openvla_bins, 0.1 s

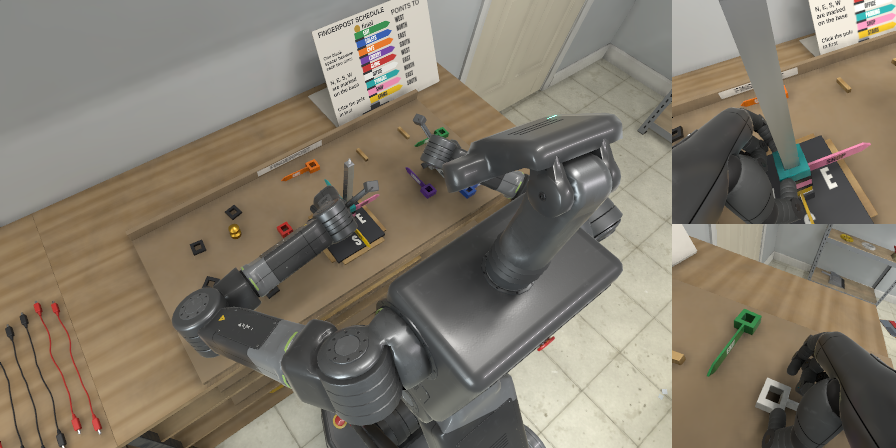R 293 -186 1261, -19 24 95, 86 -43 28, 25, tips 17 19 106, 16 74 108, 6 43 74, -10 40 66, -22 39 59. L 21 -35 1075, 36 28 89, 55 70 -44, 16, tips 17 -25 107, 17 -67 108, 6 -45 62, -10 -43 56, -22 -42 51. Base. Camera 1004, 1 -53 -85

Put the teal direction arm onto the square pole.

128 128 128 128 128 128 68 128 128 128 128 128 128 128 128 128 128 128 128 128 128 128 128 128 128 128 128 128 45 127 129 128 128 126 128 128 128 128 128 128 128 128 128 128 128 128 128
